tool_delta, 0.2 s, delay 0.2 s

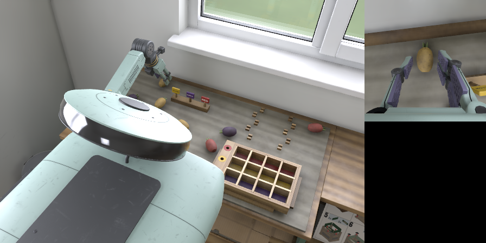R -89 949 1248, 26 88 39, 84 0 -55, 50. Base. Camera 1014, 0 70 71, 100 0 0

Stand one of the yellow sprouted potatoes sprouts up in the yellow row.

R493501526500500500500 B500500500
